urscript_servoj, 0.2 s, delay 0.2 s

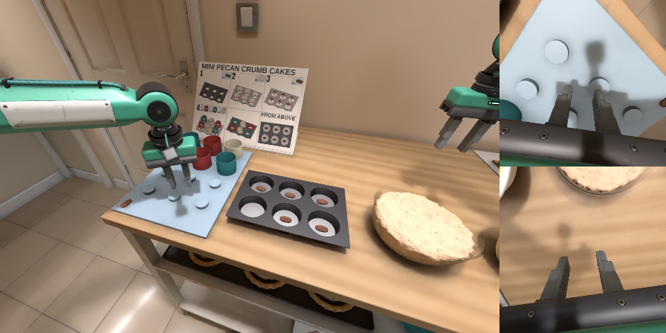R joints 133 70 -112 96 -74 106 -135, 520 -483 1013, 0 0 -100, 32 95 0, 36. L joints 119 41 -110 112 110 -82 78, 521 170 906, 0 0 -100, -22 98 0, 27. Torso joints 451. Base. Head -1 38. Camera 141 -3 1255, 79 -2 -62, -2 -100 0
servoj([2.3192, 1.2153, -1.9578, 1.6757, -1.2915, 1.8581, -2.3629]) # right
rq_move(172) # right
servoj([2.0794, 0.7166, -1.9158, 1.9519, 1.9188, -1.4319, 1.3636]) # left
rq_move(192) # left
set_torso([0.451])
set_base([0.000, 0.000, 0.0000])
set_head([-0.0213, 0.6617])

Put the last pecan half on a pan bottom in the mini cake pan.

servoj([2.0738, 0.9668, -1.9012, 2.0091, 1.8629, -1.5374, 0.7355]) # left
set_base([0.000, 0.000, -0.0003])
